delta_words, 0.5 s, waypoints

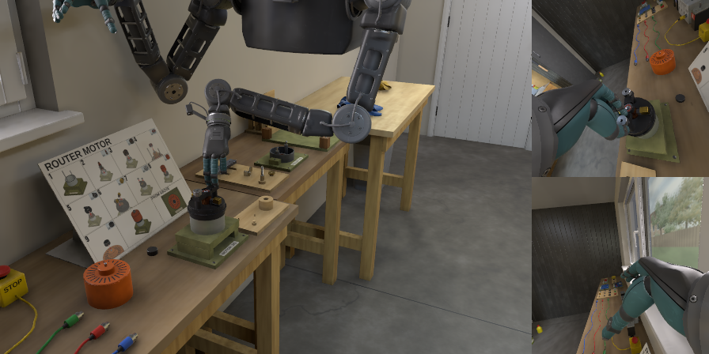R -405 123 1182, 22 62 -75, -74 -39 -54, 96, tips 15 -12 123, 21 106 124, 4 106 125, -13 107 122. L -141 523 1185, -1 100 0, -1 0 100, 17, tips 15 -29 125, 24 -60 126, 6 -60 126, -10 -40 66. Base. Camera 1548, 0 40 92, 100 1 0

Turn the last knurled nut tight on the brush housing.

R right 0t500500500 L right 0 cw 44 close 17t502478493i498507497m499507496r500500495 B500500500
